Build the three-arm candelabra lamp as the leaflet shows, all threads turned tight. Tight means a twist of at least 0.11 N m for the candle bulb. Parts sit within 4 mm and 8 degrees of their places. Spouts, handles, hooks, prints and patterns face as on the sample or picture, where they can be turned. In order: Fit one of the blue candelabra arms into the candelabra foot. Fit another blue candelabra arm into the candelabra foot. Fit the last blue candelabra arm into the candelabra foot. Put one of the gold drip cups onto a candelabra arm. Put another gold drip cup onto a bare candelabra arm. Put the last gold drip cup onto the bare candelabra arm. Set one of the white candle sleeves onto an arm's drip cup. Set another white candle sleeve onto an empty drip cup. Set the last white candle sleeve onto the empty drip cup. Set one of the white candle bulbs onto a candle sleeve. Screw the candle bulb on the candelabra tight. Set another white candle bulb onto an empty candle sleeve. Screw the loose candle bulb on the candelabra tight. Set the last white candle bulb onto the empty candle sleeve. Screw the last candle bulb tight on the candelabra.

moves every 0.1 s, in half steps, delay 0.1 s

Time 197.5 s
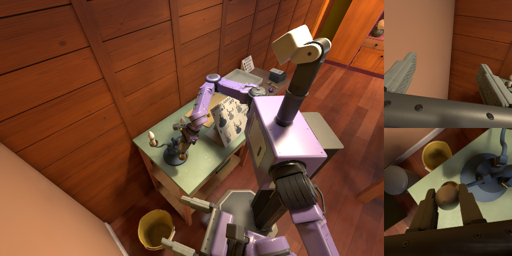C546 R478697393457590488468497595034e527650479 L484615279407507536536513592094e593668239

R499516502
R500510500
hold
hold
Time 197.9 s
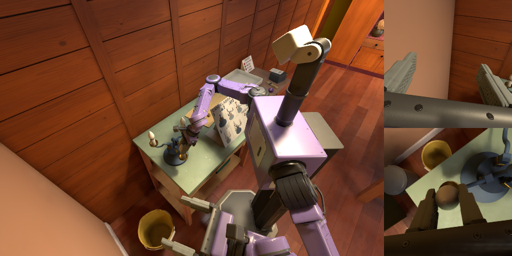C546 R478700393457590488468497595034e528651479 L484615279407507536536513592094e593668239

R500500500498500499500
hold
hold
R501500498501500496516
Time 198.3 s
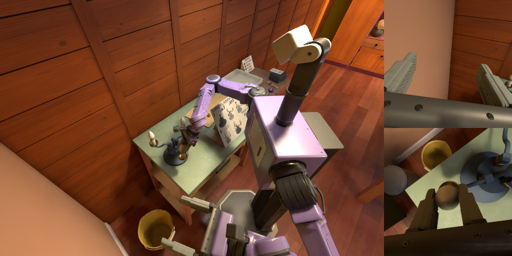C546 R478700393457590488468497595034e528651480 L484615279407507536536513592094e593668239

R503502500503500490500
R502502501506500479500
R502502501510500472500
R502500501512502466500e471490469
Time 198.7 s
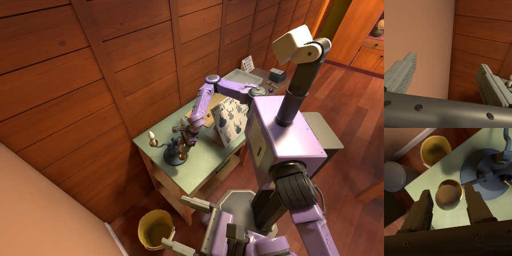C546 R479701393467594491468497595050e525650477 L484615279407507535536513592094e593668239

R503500500513502462500
R503498500513500462500
R503496500510500465500
R504498501508500473500
